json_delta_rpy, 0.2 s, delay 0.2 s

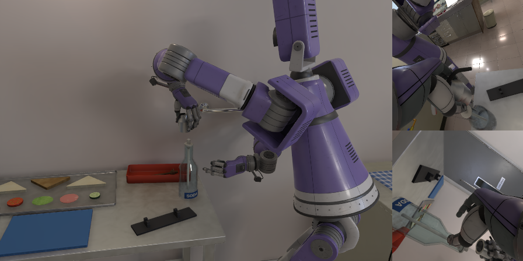R 334 102 944, 98 18 -6, -18 98 1, 28, tips 15 17 124, 15 77 126, 6 44 74, -10 40 66. L 426 150 1102, -1 0 -100, 99 -11 -1, 38, tips 14 -20 124, 20 -75 126, 3 -72 125, -13 -67 122. Base. Camera -361 1037 1522, 60 -72 -35, -77 -64 2

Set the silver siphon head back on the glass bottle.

{"right": {"rotation": {"roll": 0.0, "pitch": -0.2, "yaw": 0.1}, "grip": 0.29}, "left": {"position": {"x": 0.9, "y": -4.5, "z": -0.4}, "rotation": {"roll": 0.0, "pitch": 0.1, "yaw": 0.4}, "grip": 0.25}}
